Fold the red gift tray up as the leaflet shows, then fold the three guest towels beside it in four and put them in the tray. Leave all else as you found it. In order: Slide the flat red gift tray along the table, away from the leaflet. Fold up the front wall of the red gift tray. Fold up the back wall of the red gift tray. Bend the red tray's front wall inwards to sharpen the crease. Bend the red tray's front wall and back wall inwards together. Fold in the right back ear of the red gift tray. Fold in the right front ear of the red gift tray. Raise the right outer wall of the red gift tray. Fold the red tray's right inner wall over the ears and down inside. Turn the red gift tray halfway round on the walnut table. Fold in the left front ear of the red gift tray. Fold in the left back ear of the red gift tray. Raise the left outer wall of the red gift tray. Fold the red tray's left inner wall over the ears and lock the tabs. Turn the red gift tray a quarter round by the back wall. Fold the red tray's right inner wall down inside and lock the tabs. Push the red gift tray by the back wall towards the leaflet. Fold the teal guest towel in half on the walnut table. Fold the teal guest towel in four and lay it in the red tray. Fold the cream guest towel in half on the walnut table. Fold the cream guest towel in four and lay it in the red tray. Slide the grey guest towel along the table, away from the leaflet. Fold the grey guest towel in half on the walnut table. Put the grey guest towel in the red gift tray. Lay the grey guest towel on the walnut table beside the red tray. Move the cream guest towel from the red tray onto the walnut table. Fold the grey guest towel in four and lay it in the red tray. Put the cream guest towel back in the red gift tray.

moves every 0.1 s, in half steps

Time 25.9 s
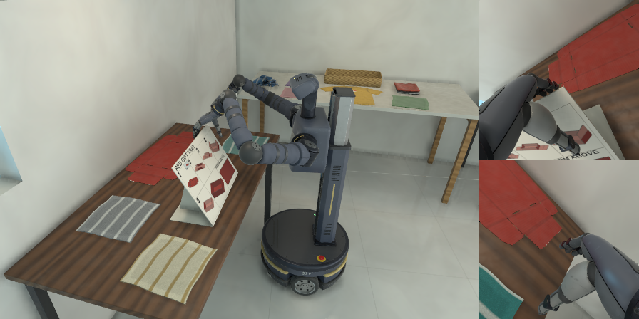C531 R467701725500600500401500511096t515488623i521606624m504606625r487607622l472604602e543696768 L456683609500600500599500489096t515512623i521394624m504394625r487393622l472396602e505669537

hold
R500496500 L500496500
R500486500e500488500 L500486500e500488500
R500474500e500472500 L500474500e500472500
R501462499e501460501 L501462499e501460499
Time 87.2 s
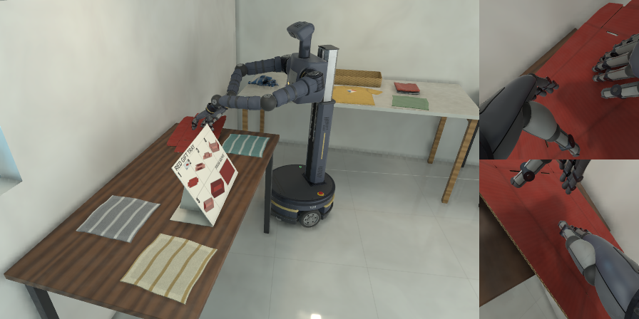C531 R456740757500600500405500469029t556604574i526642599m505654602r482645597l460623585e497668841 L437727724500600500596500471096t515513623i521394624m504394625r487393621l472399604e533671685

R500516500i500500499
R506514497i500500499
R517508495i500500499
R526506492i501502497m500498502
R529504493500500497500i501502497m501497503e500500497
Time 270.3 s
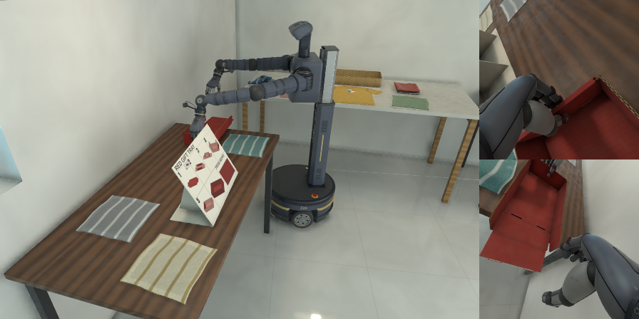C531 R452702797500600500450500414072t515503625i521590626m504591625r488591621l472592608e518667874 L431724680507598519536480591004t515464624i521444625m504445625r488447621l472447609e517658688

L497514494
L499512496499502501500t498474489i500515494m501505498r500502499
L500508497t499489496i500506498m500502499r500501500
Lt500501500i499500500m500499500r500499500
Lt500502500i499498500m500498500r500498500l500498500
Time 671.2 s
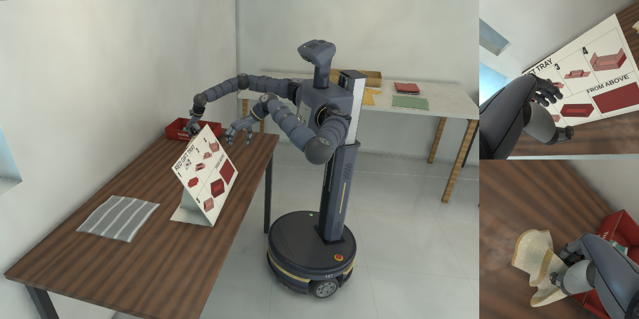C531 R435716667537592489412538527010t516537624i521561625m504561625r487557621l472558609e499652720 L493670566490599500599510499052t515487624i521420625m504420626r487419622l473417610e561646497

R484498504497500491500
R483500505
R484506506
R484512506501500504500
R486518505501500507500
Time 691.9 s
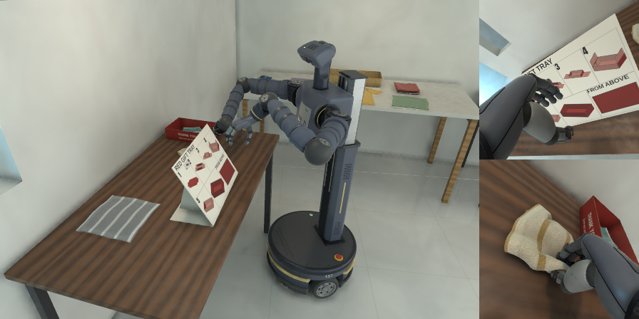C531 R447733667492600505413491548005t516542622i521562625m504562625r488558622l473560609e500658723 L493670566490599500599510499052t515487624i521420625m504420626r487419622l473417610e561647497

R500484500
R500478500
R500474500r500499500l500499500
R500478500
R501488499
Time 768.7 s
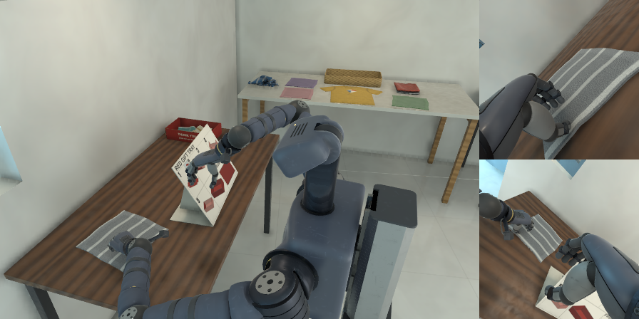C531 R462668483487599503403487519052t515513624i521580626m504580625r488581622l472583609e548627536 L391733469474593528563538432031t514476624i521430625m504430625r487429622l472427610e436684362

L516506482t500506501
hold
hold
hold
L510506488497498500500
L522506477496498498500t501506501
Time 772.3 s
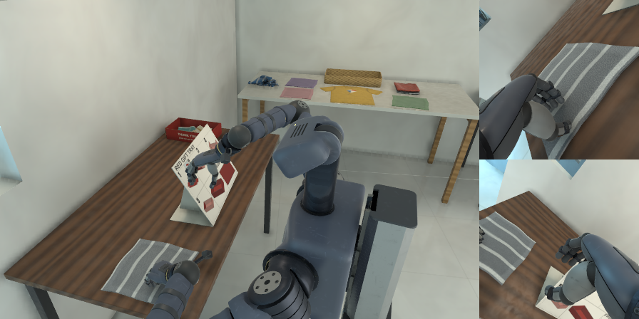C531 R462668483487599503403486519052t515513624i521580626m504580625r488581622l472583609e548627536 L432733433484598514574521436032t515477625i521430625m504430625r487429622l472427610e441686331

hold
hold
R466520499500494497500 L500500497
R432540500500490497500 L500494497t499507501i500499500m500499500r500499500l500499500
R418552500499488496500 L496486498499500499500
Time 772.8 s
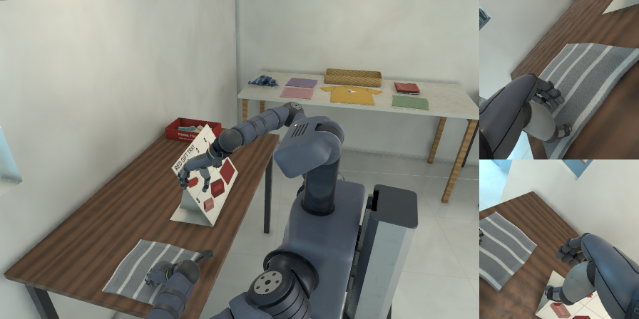C531 R453673483489599502402488514052t515513624i521580626m504580625r488581622l472583609e542628536 L432733432484598513574521436037t514481625i521430625m504430625r487429622l472427610e441686330

R421552500499488496500e442512491 L492476500t500505500i500497500m500497500r500498500l500498500
R428552502500488497500e445512488 L484468501497498497500t501500500r500498500
R431550502500488497500 L476466501496498496500i500496500m500496500r500497500l500497500
R432554500500486497500 L462468503496498496500t501497500m500498500
R432554498499488499500 L449474504495498494500t500499500i500497500m500497500r500497500l500497500
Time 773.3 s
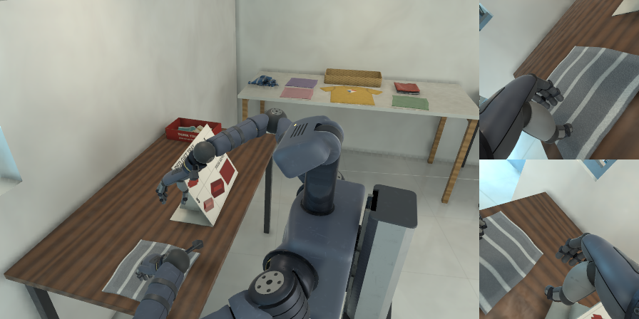C531 R434687483493600501400493503052t515513624i521580626m504580625r488581622l472583609e527632532 L426725432488599510576516436042t515482625i521425625m504426625r487425622l472423610e439681331

R435556498499490499500 L442482505496498493500
R439558496500492497500 L436488508496498493500t500502500i500498500m500497500r500497500l500497500e490474510
R442560496500494497500 L426492509495498494500i500498500
R442562496500496497500m500501500 L419494510495498494500t500503500i500497500m500497500r500497500l500497500
R442564496500496497500e447530470 L419496510495498494500
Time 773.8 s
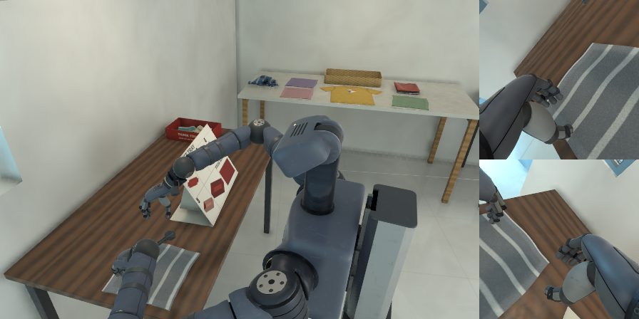C531 R418703482496600500400496496052t515513624i521580626m504580625r488581622l472583609e512641526 L407722434494600505577507437048t515484625i521422625m504422625r487421622l472419610e436675335

R444562495500496497500e452528469 L422494510495500494500t500503500i500497500m500498500r500497500l501497500
R448560497500494497500 L429496509495500494500
R453558497500494497500 L439496508495498494500m500499500
R458554498500496497500 L454504507496498496500
R465550500500496497500m500499500 L469512505
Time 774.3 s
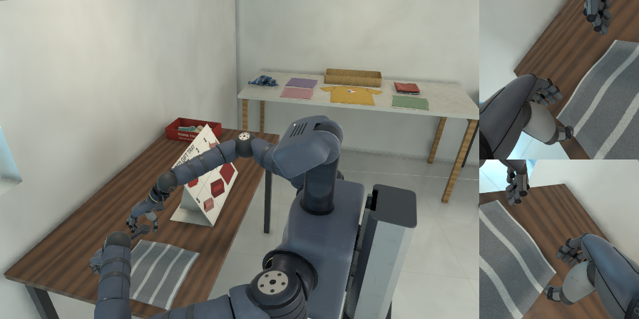C531 R405719481500600500400500492052t515513624i521580626m504581625r488581622l472583609e500650518 L391722436500600500578500438052t515487625i521420625m504420625r487419622l473417610e434672343

R472546502 L476522503
R476542503t500501500i500499500m499500500l500499500 L481530504t500499500i500501500m500501500r500501500l500501500
R479538506m500499500 L487534504500500500500
R483534508m500500501r500499500e486520483 L490534504e500508511
R487530507m500499500e491512487 L491528503
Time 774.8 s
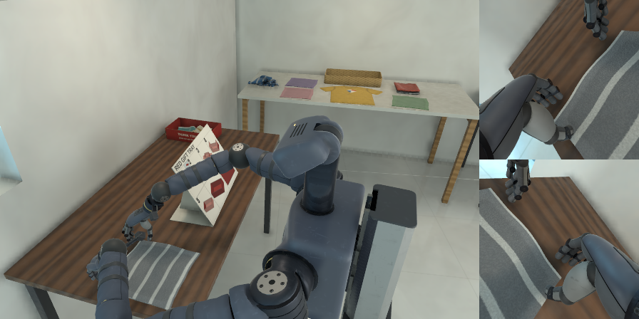C531 R399730482500600500400500491051t515514624i521579626m504580626r488580622l472582609e495658512 L386731437500600500578500437050t515486625i521420625m504421625r487420622l473418610e434675346

R490524504e493516490 L493520501
R494520503e497518494 L496518501
R496518501e496508493 L496514501
R497512500e495506494 L499512501
R500510500 L500508500
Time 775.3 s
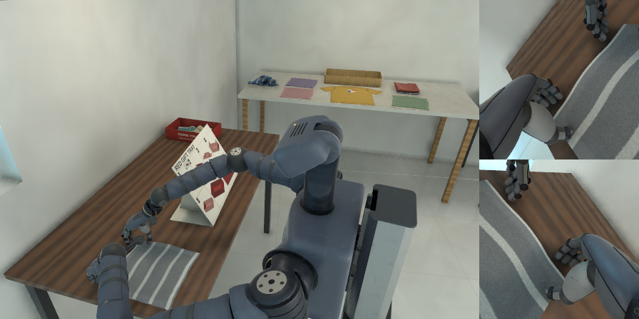C531 R397734482500600500400500491050t515514624i521579626m504579625r488580622l472582609e493661510 L385735438500600500578500437050t515486625i521420625m504421625r487420622l473418610e434676348

R500508500 L501508499
R500506503
L500508500
R500506500 Lt500501499
R500506500
Lt501501500
Rr500497500l500497500 Lt501500500r500503500l500502500
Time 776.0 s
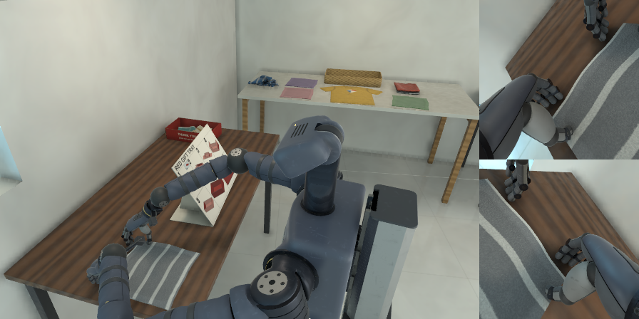C531 R397735482500600500400500491050t515514624i521579626m504579625r488580622l472582609e493662510 L385735438500600500578500437050t514486624i521420625m504421625r487420622l473418610e434677348

Rt501507500i500496500m500498500r500494500l500494500 Lt501493500i500503500m500502500r500506500l500506500
Rt500502500i500498500r500498500l500498500 Lt501498500r500502500l500501500
Rt501509499i500495499m500497499r500496500l500496500 Lt501491500i500505500m500503500r500504500l500504500
Rt500503500i500498500m500497500r499500500l501500500 L500506500t500498501i500502500m500503500r500501500l500500499
R501506501t501507499i500495499m500498500r500495500l500495500 Lt501492500i500503500r500504500l500505499
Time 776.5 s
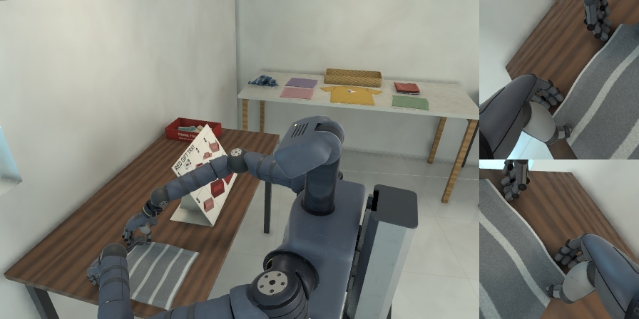C531 R397735482500600500400500491042t515518624i521575625m504576625r487575622l473577609e493662510 L386735438500600500578500437043t514482624i521425625m504424625r487425622l473423609e434677348

Rt500502500i500498500m500498500r500499500l500499500 L500506497t502483497i500508499m500505499r500504500l500505500
R501506501t500504500i500498500m500499500r500496500l500496500 L500506497t503472493i500514497m500508498r500505500
Rt501514498i500494499m500497499r500497500l500497500 Lt503474492i500514497m500509498r500505500l500504500
R501506501t502525494i500488498m500494499 L501504499t501485496i500510498m500508499r500506500l500505500
Rt502527492i500486497m500492498r500497500l500497500 Lt500499501i500503500r500506500l500506500
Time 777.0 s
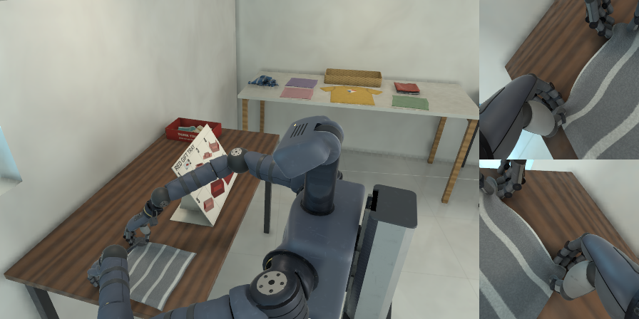C531 R398735483500600500400500491016t516536621i521564624m504571624r488570622l472572609e494662510 L386736437500600500578500437004t517456618i521439623m504435623r487433622l473431609e434677347

R504504502t502520494i500489498m500492499r500496500l500496500 Lt499505503i500501501r500506500l500506500
Ri500492498m500493499r500494500l500494500 L501500499t499506503m500501501
R503500500i500492498m500495500r500494500l500494500 L503500497t499508503i500499501m500500501r500501500l500501500
Rt500505499m500496500r500494500l500494500 Lt499512504i500495502m500497502r500498500l500498500
R503500500t500504499i499492498 L501502499t499513504m500499501r500497500
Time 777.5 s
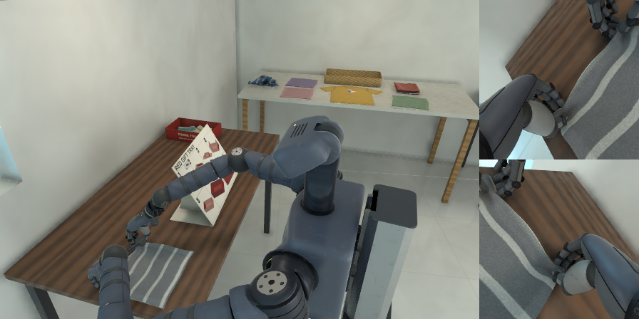C531 R399735483500600500400500491002t517544619i521561624m504562623r488562622l472564609e494662511 L386735437500600500578500437014t516464623i521436625m504435625r487437622l473434609e434677347

Rt500506498i499491498m500497500r500497500l500497500 L501502499t499508503i500500501m500502501r500499500l499500500
R503502500t500507498i499490498m500496500r500498500l500498500 L503504497t500497500i500504499m500503499r500505500l500505500
Rt501510496i500489497m500496499r500498500l500498500 Lt501486496i500509497m500505498l500506500
R501502501t501513495i500487496m501495499r500498500l500498500 L502506496t502477491i499513495m500507497r500505500l501505500
R503502503t501514494m501494498r500497500l500497500 L500504497t503479491i499511496
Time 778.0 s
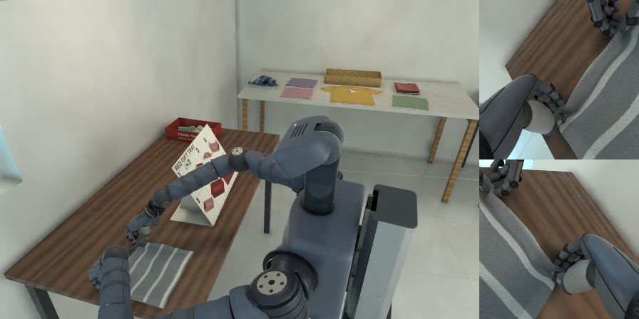C531 R399735483500600500400500491001t517544620i521560625m504560624r488558622l472560609e495662511 L387735436500600500578500438001t516457621i521441624m504441623r487441622l472440609e434677346

R504502502t501515494i499486495 L500502497t502483493i499510497r500502500
Ri499485495m500494498r500498500 Lt502483493i500511497m500503499l500501500
R504504502t501515493l500499500 L503502497t503483492m500504499r500502500l500501500
R504504502t501516493m500493498r500499500l500499500 L503502497t503483492i500513496m501505499r500502500l500502500
Ri499484494r500498500l500498500 Lt502482491i499514495r500502500l500502500
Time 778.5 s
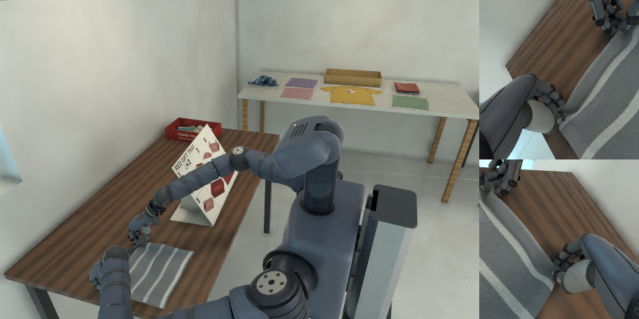C531 R400735483500600500400500491000t517544621i521560625m504559625r488556622l472557609e495661512 L387735436500600500578500438000t516456622i522441625m504442624r487444622l473442609e434677345

Lm500505498r500502500l500502500
R501500501t501517492i499483494m501493497 L500498500t502481491m500505498l500502500
R501496501 L500494500
R501490501 L500488500i499514495
R500484500m500492497r500499500l500499500 L500484500m500505498r500501500
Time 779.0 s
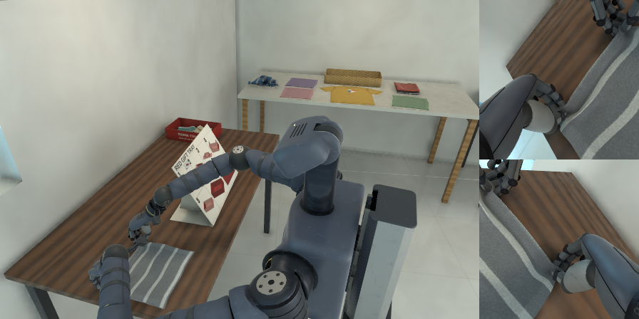C531 R400734483500600500400500491000t517544621i520560626m504559625r488554622l472556609e496661513 L388734436500600500578500438000t516456622i521441625m504443624r487445622l472444609e434677345

R500480500t501518492 L500480500i499515495
R500480500 L500480500t502481491m500506498
Ri500483494 L500488500t502480491l500501500
R500496500i500482493r500499500l500499500 L500496500r500501500
Rt501519491m501492497 Lt502479490i498515494
Ri498482493 Lm501506498l500501500
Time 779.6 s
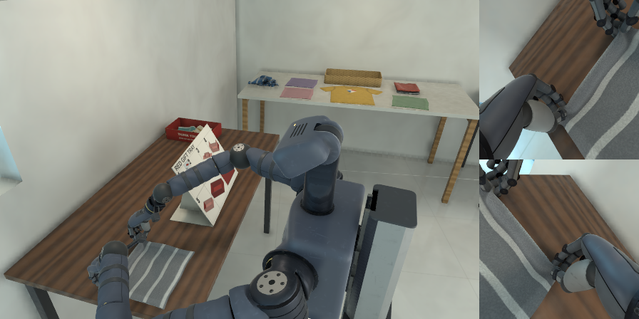C531 R400731483500600500400500491000t518544622i523560626m504557625r488552622l472554609e496659513 L387731436500600500578500438000t516456622i521441625m504444624r487447622l472445609e434675345

Li499516494
Rr500499500
Rm500493497l501499500 Lr500501500
L501498501
hold
Ri498481493
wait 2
R509480497503500509500t500520490 L510480496501500507500
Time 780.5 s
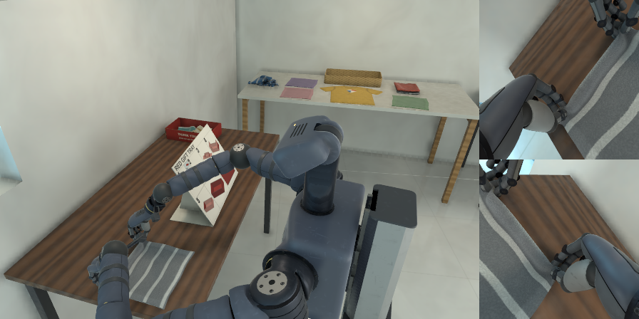C531 R400730483500600500400500491000t518544622i523559626m504556625r488551622l473553609e496659513 L388730436499600500578501438000t516456622i522442625m504444625r487448622l472446609e434675345

R517462495505500514500e525468526 L519462494505500514500
R526452492506500519500e527462529 L526454492506500519500m500506497
R529458490505500517500 L529458493506500519500i498516494
R533464488505498517500 L532462490505500517500
R536466489506498519500r500499500 L536466489505500517500t502478490l500501500
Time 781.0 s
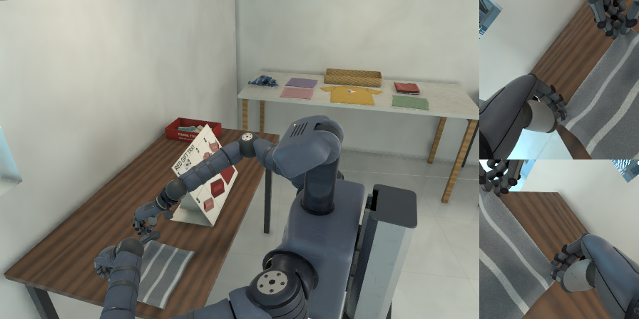C531 R407719480483598505402483490000t518544622i523559626m504556625r488551622l473553609e503652521 L394719434483598505577517438000t516456622i521442626m504444625r487448622l472446609e435674337

R542472486506500519500 L541472489505500520500
R544478483505500520500 L544480486505500520500e508502473
R544486483505500520500 L547486486505500520500i499517493m500507497r500501500e508504476
R546492485506500519500 L547492486505500520500
R549500482506500519500 L549500485506500519500
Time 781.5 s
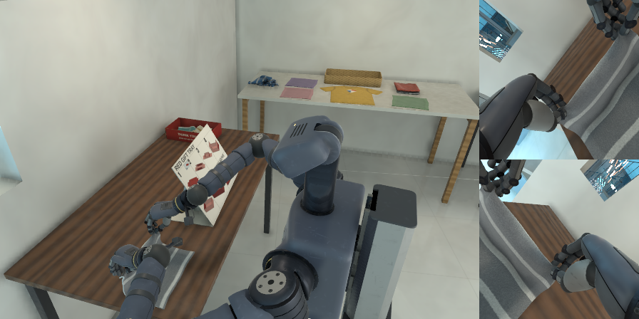C531 R418714477465593511406466489000t518545622i523559626m504556625r488550622l473553609e513656529 L406714431464593510572534439000t516456623i521441626m503444625r487449622l472447609e438675330

R549506482506500521500e529530517 L549508485506500519500
R547514483506500521500e531538515 L549514485505500520500i499518493m501507497
R546520485506500519500e526542511 L546520488505500520500
R542526486506500519500 L541528489506500519500l500501500
R537534487505500517500 L539534489505500517500t502478489
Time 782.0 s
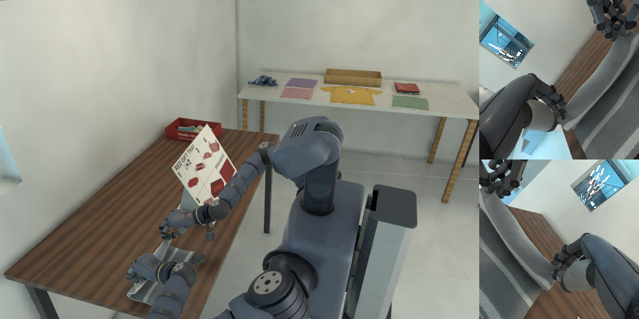C531 R430719473449584516414450487000t518545621i523560626m504556625r488550622l473553609e521667532 L418719427448584515564550442000t516456623i522441626m504444625r487449622l472447609e442683326

R530532488504498513500 L532532490504500513500
R524528491 L524528494
R519526494501500501500 L520526495e507512502
R516526494 L516526496e504508502
R512526495 L511526498
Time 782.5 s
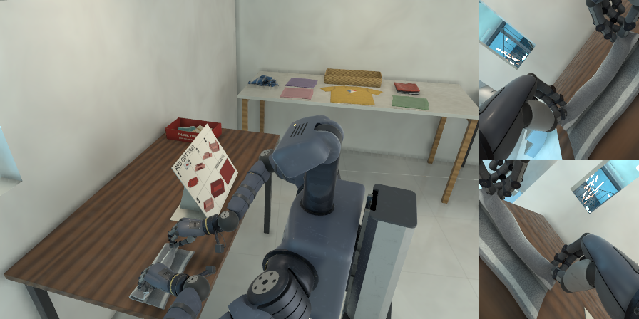C531 R435726470445582517417447486000t518545621i523560627m504556625r488550622l473553609e524675532 L423726426445582517562553443000t516455623i522441626m504444625r487449622l472448609e445689325

R507524496 L509524497
R504514499 L504514499
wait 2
R500500500
L501500499
R504500499 L504500496
